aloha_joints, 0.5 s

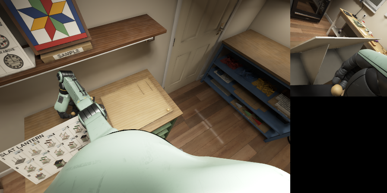R joints -22 47 46 35 -107 -107, 598 324 189, 0 0 -100, -72 70 0, 24, tips 20 34 148, 31 78 150, 9 78 150, -13 48 80. Torso joints 818. Base. Camera 97 -23 936, 52 -18 -83, -33 -95 0
[-0.385, 0.828, 0.801, 0.614, -1.860, -1.873, 0.21, 0.020, 0.034, 0.148, 0.031, 0.078, 0.150, 0.009, 0.078, 0.150, -0.013, 0.048, 0.080, 0.818, 0.000, 0.000, 0.000]

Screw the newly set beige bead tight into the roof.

[-0.408, 0.932, 0.597, 0.554, -1.872, -2.082, 0.21, 0.020, 0.035, 0.149, 0.031, 0.078, 0.150, 0.009, 0.078, 0.150, -0.013, 0.048, 0.080, 0.818, 0.000, 0.000, 0.000]
